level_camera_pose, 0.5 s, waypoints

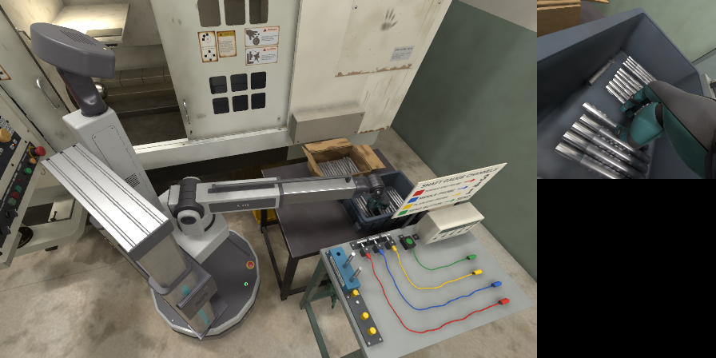R 550 1023 713, -13 99 -4, 95 13 27, 26, tips 15 30 122, 25 72 124, 7 69 125, -8 32 78, -18 32 70. Base. Camera 1020, 3 76 65, 100 -3 0
R638756428487599496595513527026t500500500i500500500m500500500r500500500l500500500 B500500500

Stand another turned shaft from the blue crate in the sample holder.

R639754429487599496595513527017t499503499i499492499m499496499l500500501
